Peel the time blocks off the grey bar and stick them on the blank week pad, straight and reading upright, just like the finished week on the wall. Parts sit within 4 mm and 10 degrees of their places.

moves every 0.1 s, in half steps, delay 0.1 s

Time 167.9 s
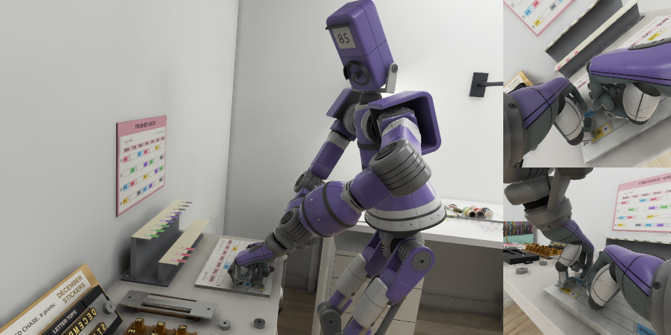C511 R506625482468571437414450487000t521544580i517548625m506543574r490540566e557584587 L503627475494600497599505484010t517471606i518435608m506456573r490460565e574533437

L508496498m500500501
L507490497
R499512502i500499499 L499482497500498500500
R498500503i500498499 L484478500500488500500
R497486505e487498511 L468476506502474501500e477494507
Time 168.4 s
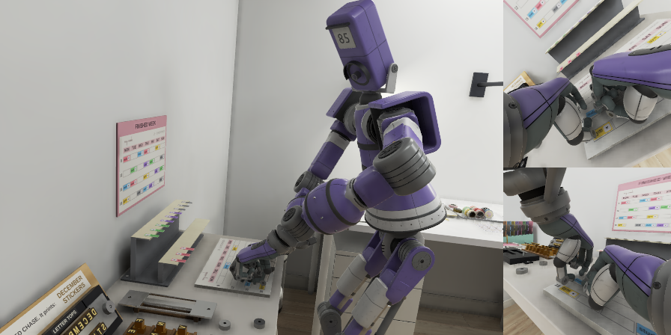C511 R506625483468571438414450487000t521544580i517548624m506543574r490540566e557584587 L503624474494600496599505488010t517471606i518435608m506456574r490460566e576531436

R498480511i499500500 L451468519502452501500
R501480514i500501500 L438458528502434501500
R503486525 L433456537502422501500
R504488533i500502501 L434460539502416501500e403518560
R506492536i500502501 L434464544500414500500e393518576
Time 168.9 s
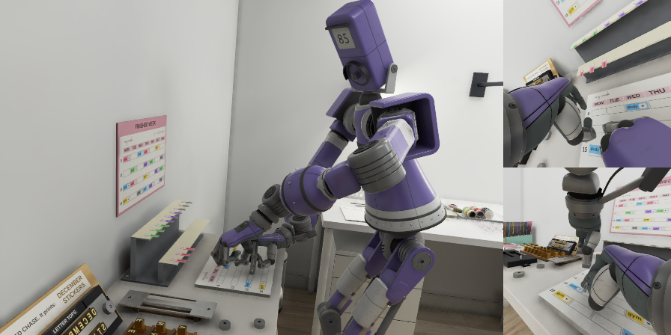C511 R506620488468572438414451487000t521544580i518545624m506543574r490540566e555584594 L488615481495600496590506543010t517471606i518435608m506456574r490460566e559534444

R505494538 L432466547500414500500e393518592
R507496539 L428474550502414501500e397524608
R506496536 L425484546501414503500e406524621
R505502526 L431504537500420500500e420528627
R503504518 L438514528500430500500
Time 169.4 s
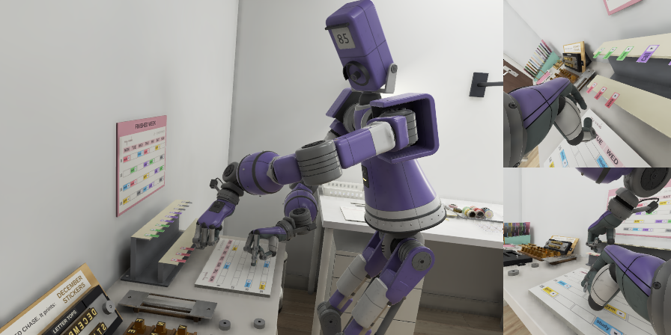C511 R508619497468572438414451487000t521544580i518547624m506543574r490540566e555585603 L470609492498600495537505593010t517471606i518435608m506456574r490460566e535539471

R501502510 L455520517500452500500
L474522508499474502500
L487522502499488502500
L496518500
hold
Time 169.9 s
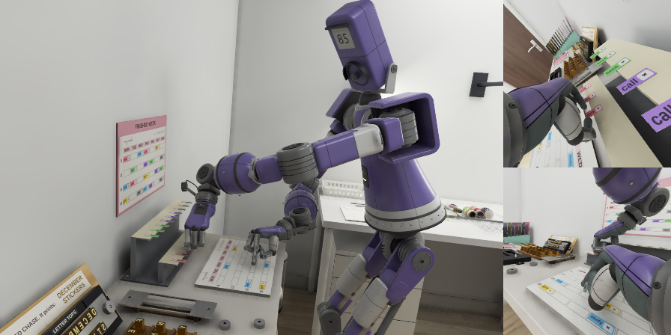C511 R508620498468572438414451487000t521544580i518547624m506543574r490540566e555586604 L463614494499600495513505599010t517471606i518435608m506456574r490460566e529544487

L498504499
hold
hold
Lt500497500i500503500
Lt500495500i500505500
hold
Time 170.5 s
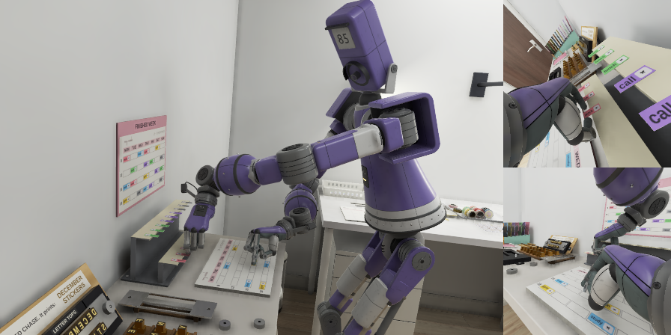C511 R508620498468572438414451487000t521544580i518547624m506543574r490540566e555585604 L463615494499600495513506599009t517470606i518436608m506456574r490460566e529544487

Li500505500
Lt500502500i501505500
Lt500504500i501505500
Lt500502500i500501500
Lt500498499i500502498m500500499r500500499
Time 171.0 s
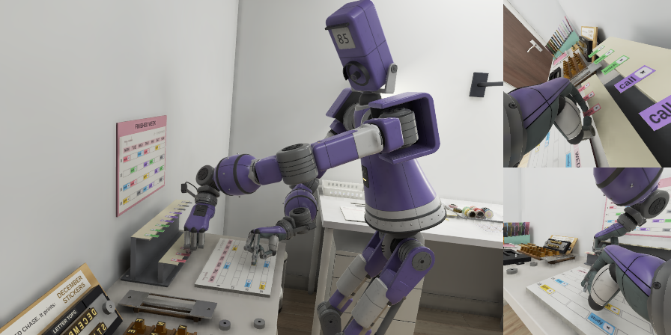C511 R508620498468572438414451487000t521544580i518547624m506543574r490540566e555586604 L463615494499600494513506599005t517469606i519442608m506456574r490460566e529544487

Lm500500497r500500497
hold
Lt500498500m500500497r500500497
L502496501i500502500m500500497r500499498
L502490501500502500500r500499498
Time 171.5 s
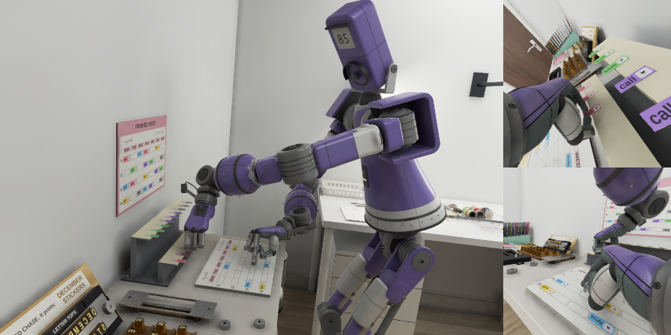C511 R508620498468572438414451487000t521544580i518547624m506543574r490540566e555586604 L463615494499600495513506599002t517467606i519443607m506456570r490460562e529544487

L505484499500508500500
R500498500 L516478496500518500500t500498499i500502499
L537476490500536500500
L556480485498554499500i500502499e542474397
L571494483498568499500e557474390
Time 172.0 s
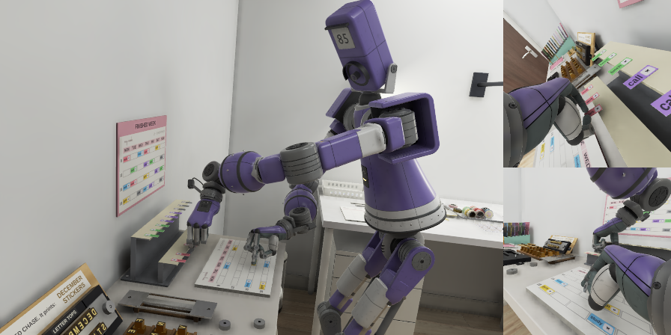C511 R508619498468572438414451487000t521544580i518547624m506543574r490540566e555586605 L468610493498600495531506595001t517466606i519444607m506456569r490459561e534540472

R501498498 L576510483499574497500e569478394
L577522481499578497500e576482401
L574530482499578497500e580486415
R499500502 L571534483499578497500e583486424
L568536485499578497500e582486435
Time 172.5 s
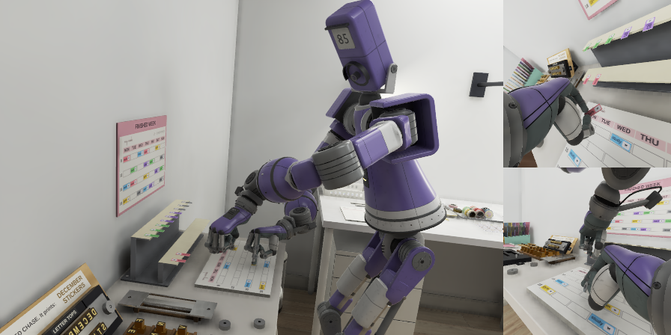C511 R508619498468572438414451487000t521544580i518547624m506543574r490540566e555585604 L487614488496600494583507556001t517466606i519444607m506456569r490459561e553536449

R500504500 L564538487499578497500e578486444
L557536488498576499500e571486456
L547530489500564500500e556486469
R500502500 L538526491501548498500
L527520493501528498500
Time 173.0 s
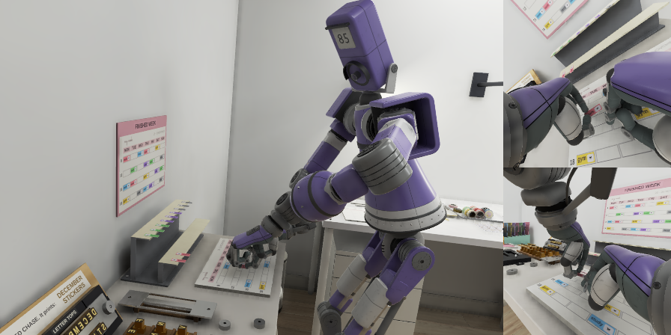C511 R508619498468572438414451487000t521544580i518547624m506543574r490540566e555585604 L500622486494600496600506500000t517466606i519444607m506456569r490459561e568533439

L518512497500512500500
hold
hold
hold
R498504487 L497504501
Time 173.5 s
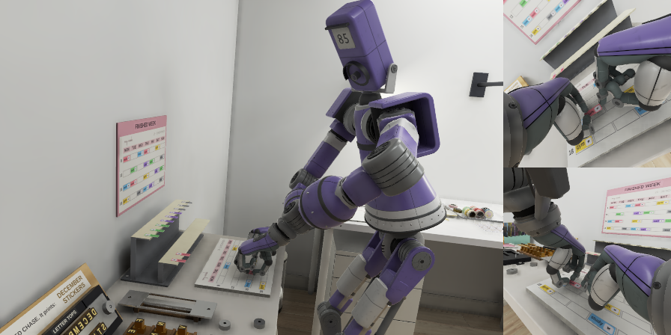C511 R508619498468572438414451487000t521544580i518547624m506543574r490540566e555585604 L505625485494600497599506487000t517466606i519444607m506456569r490459561e571533438

R496508476 L497508501500502500500
R498514473 L497512501
R498516480 L498512499500504500500
R499516490 L500510500
R498518499 L500506500500502500500
